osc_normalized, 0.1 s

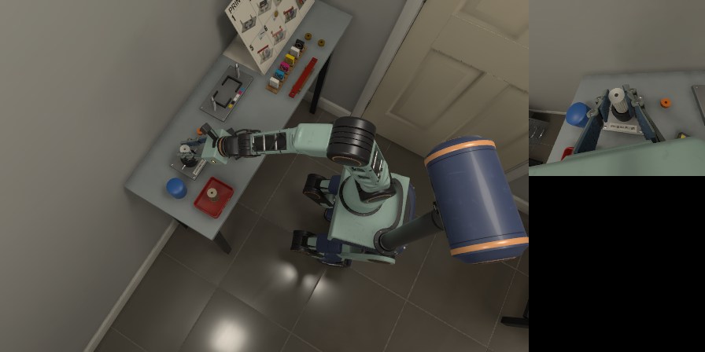R 636 24 112, 81 3 -59, 3 -100 0, 30. Base. Camera 264 400 1252, 8 -30 -95, -96 -27 0

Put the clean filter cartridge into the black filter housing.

[0.004, -0.002, -0.049, 0.000, 0.000, 0.000, 0.65, 0.000, 0.000, 0.000]
